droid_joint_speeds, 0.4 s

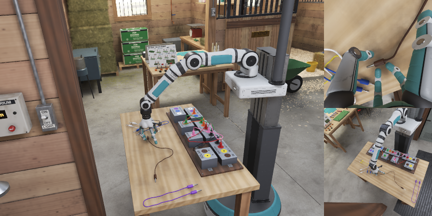R joints -6 81 54 0 46 -4, 728 74 7, 0 0 -100, 99 17 0, 42, tips 0 -29 147, 111 -36 131, 17 23 146, -17 23 146, -111 -36 131. Torso joints 882. Base. Camera 627 1520 891, 0 -91 -42, -100 3 -5

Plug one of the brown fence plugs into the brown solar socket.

[0.00, -0.12, 0.12, 0.00, 0.01, 0.00, 0.73, 0.000, 0.000, 0.000, 0.000, 0.000, 0.000, 0.000, 0.000, 0.000, 0.000, 0.000, 0.000, -0.004, -0.001, -0.003, 0.000, 0.000, 0.000, 0.000]
